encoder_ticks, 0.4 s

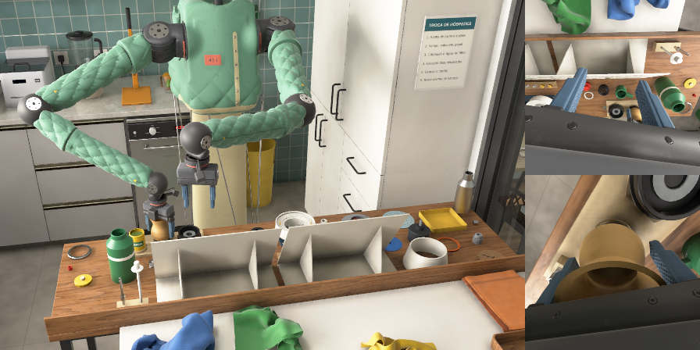R joints 58 63 -104 120 52 -63 -71, 497 -321 869, 0 0 -100, 65 76 0, 92. L joints 76 -3 -67 57 65 -101 40, 919 -211 1232, 0 0 -100, -27 -96 0, 64. Torso joints 934. Base. Camera 2303 -352 2081, -85 20 -48, 23 97 1
2707,2769,866,3418,2640,1332,1237,92,2914,2014,1281,2701,2790,901,2498,64,934,0,0,2048

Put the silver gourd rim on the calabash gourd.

2719,2783,874,3442,2652,1314,1236,92,2914,2015,1282,2703,2790,900,2499,64,934,0,0,2048
